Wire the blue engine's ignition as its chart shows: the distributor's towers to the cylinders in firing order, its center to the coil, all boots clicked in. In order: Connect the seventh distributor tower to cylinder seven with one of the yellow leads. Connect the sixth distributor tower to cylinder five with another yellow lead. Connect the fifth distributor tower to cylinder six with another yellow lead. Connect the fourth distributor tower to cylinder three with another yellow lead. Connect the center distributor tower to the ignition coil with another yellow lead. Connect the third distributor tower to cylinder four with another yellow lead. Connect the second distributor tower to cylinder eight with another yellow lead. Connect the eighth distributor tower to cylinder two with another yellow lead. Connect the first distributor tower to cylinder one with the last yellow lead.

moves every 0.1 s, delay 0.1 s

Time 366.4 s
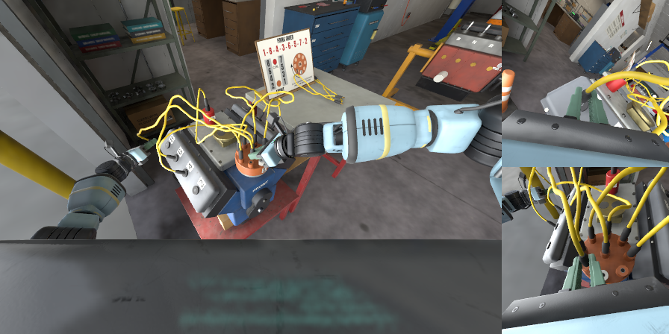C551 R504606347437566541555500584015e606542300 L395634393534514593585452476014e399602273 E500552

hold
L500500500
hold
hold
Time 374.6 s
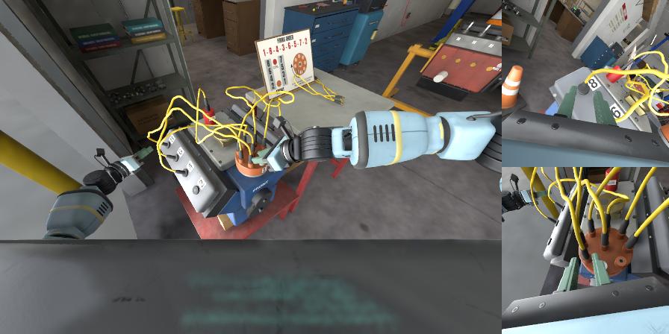C551 R508605343437566541555500584026e611543297 L391633378534519592587456477032e389604255 E500552

R508478495500500501500e510483492 L495463491497503507500
R507474496 L501456502497503507500
R506473497501500501500 L503454507497502507500
R504471498501500501500 L504452509497502507500
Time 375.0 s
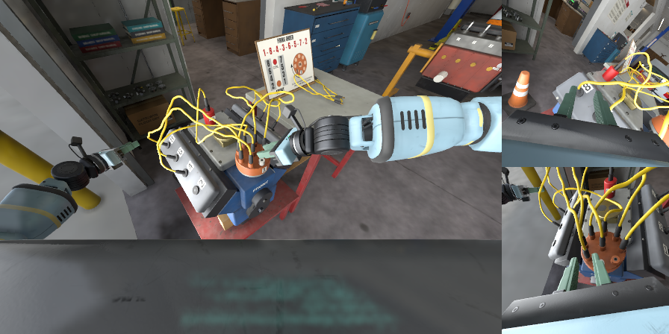C551 R512595341436565541555501584026e615534294 L388617374536527590590465475032e373589249 E500552

R503472498501500502500 L504453508497503507500
R502471499 L503453508497503507500
R501471499501500502500 L503453508496502507500
R500471500e503481492 L503452509496502507500
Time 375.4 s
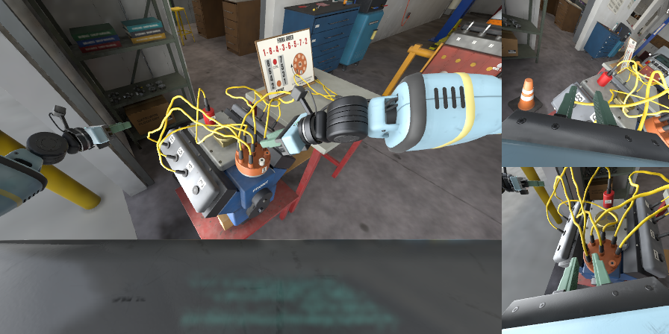C551 R513583340435563543555500583026e618527290 L389597377535534587592473473032e365571253 E500552

R502473501501500501534e502481492 L503452509497502506500
R504475502500502500500e502483492 L505454508497503506500
R506478502498504498500e501485493 L509457506497504507540
R510480503497506496500e498482493 L521463501497508506540
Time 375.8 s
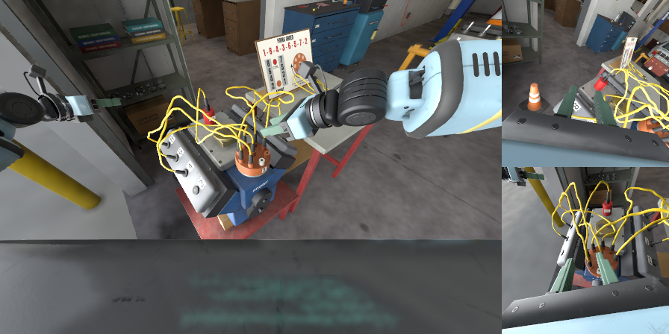C551 R514571340435562544556500583048e619520287 L391576381535542584594481471032e365563259 E500552

R514486504495509493500 L535473495497512505540
R517489504492511491500 L549482489497517505540
R519489504491512490500 L557486484498520504530
R520491504490512490500 L562489481498521504500e508498515
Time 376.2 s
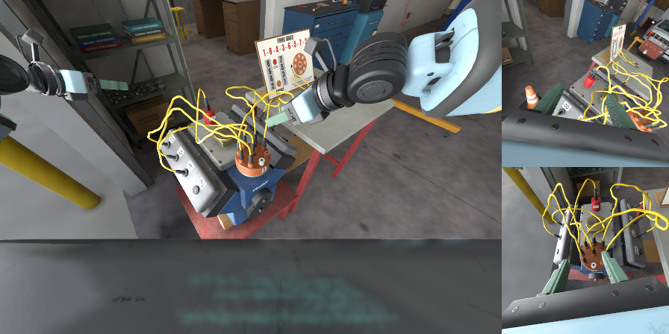C551 R520564342447571546566500575060e618512284 L405564380544548575589488456085e367560266 E500552

R521491503490512491500 L562490481499522504500e510498518
R521490503490512491500 L562489481499522504500e513499522
R521491503489512491500 L562491481499522504500e516500525
R520491503488513492500 L561489481499521504500
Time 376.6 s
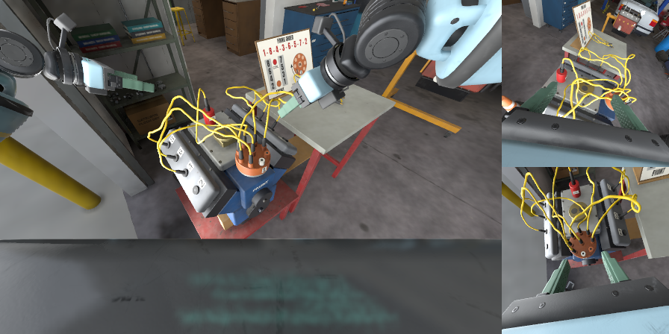C551 R529560343466583543578500562060e615506283 L431559371563553557571491430100e371559273 E500552

R520490503488513492500 L560489481499521504500
R520490502488512493500 L560490480500522505500
R520490502488512494500e488490502 L560490481501522505500
R519490502488512494500e487491503 L560489481501522504500
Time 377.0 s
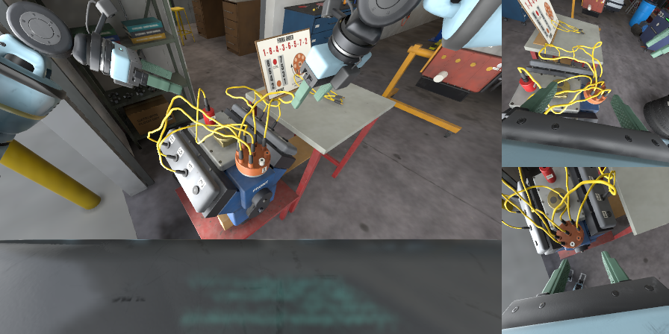C551 R537555344483593532589501546060e610501283 L457554362574558534546495411100e381558285 E500552

R518490501488511494500e487492504 L559489481501521504500
R515493501489510496500 L556492481501520504500
R512493501491508497500 L552490483502519503500
R509496500494506498500 L540492486501515503500
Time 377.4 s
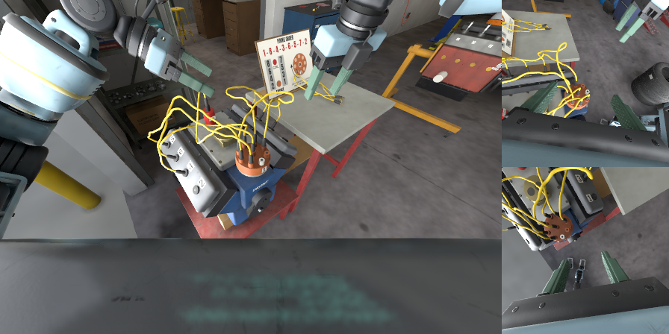C551 R545552345494598517595501531060e606499285 L483550355577562511515499401100e396555298 E500552

R505497500497504499500 L526494491501510502500
R502498500498502499500 L512497496
L503500499
hold
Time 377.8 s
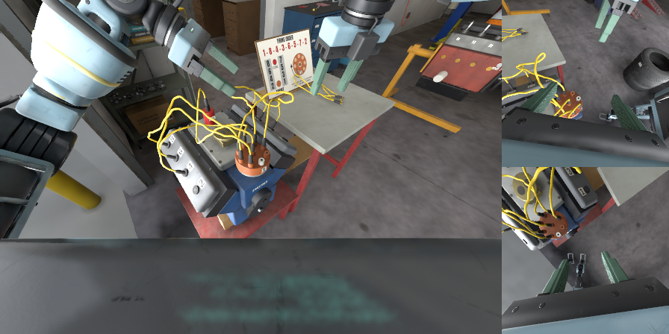C551 R547550346497599511597500524060e604498286 L495547350576565500499500400100e406552304 E500552

hold
hold
hold
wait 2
B500498501
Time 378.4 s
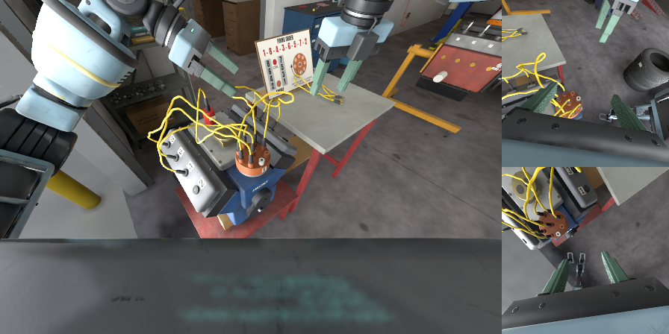C551 R548550346497599510597500524060e604498286 L495548350577564500500500400100e406552304 E500552

B500496503
B500495503
B500494504
B500492504
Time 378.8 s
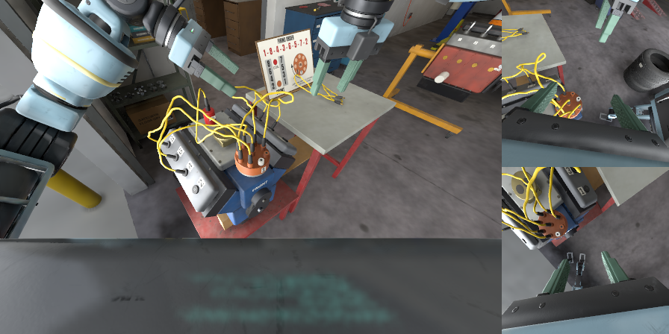C551 R548550346497599510597500524060e604498286 L495548350577564500500500400100e406552304 E500552

B500491505
B500490506
B501489507
B501488508
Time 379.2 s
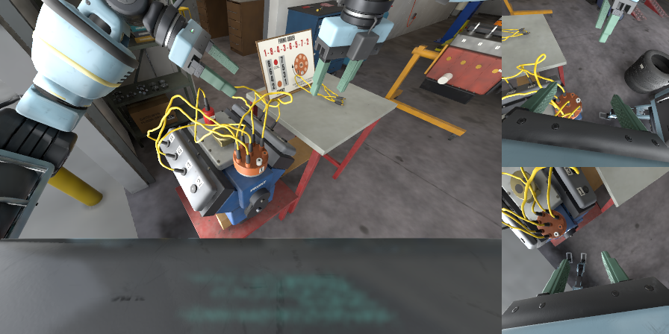C551 R548550346497599510597500524060e603498285 L495548350577564500500500400100e406552304 E500552

B500487508
B500485509
B500484509
B500483510
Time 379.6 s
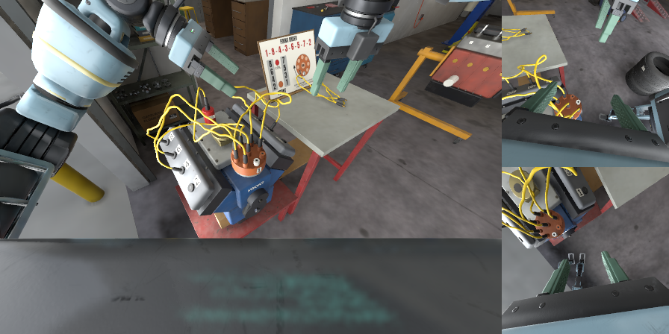C551 R548550346497599510597500524060e603498285 L495548350577564500500500400100e406552304 E500552

B501482511
B501481512
B501480512
B500479513
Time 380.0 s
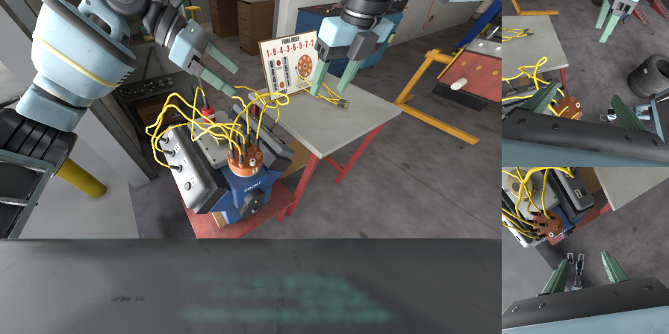C551 R548550346497599510597500524060e603498285 L495548350577564500500500400100e406552304 E500552

B500478514
B501477514
B501475514
B501474515
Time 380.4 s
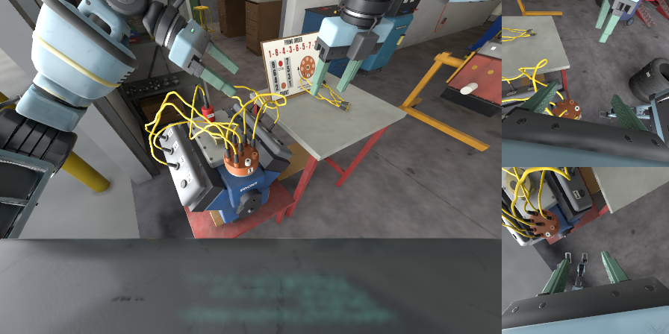C551 R548550346497599510597500524060e603498285 L495547350577564500500500400100e406552305 E500552

B501473516
B501473517
B501472517
B501471518
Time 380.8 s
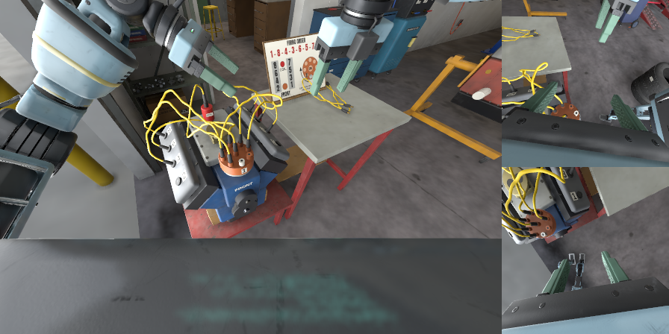C551 R547550346497599510597500524060e603498285 L495548350577564500500500400100e405552305 E500552

B501470518
B501469519
B501468519
B501467520
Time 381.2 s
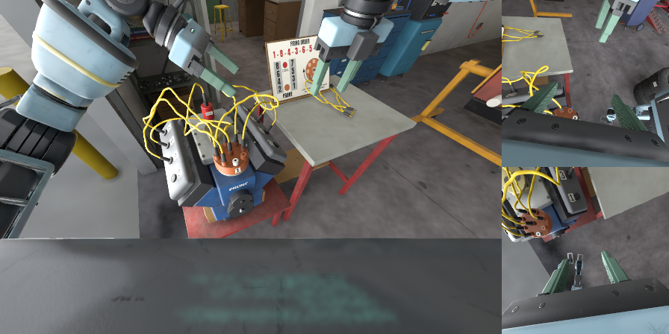C551 R548550346497599510597500524060e603498285 L495548350577564500500500400100e405552305 E500552

B501467520
B501466521
B501465521
B501464522
